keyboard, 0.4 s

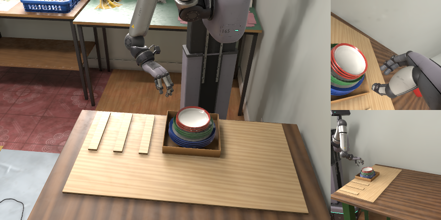R 2 606 859, 21 94 -26, 60 -34 -73, 30, tips 12 18 105, 20 60 105, 5 60 105, -8 34 55. Base. Camera 796, 0 62 78, 100 -1 0

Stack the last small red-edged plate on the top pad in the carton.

esc
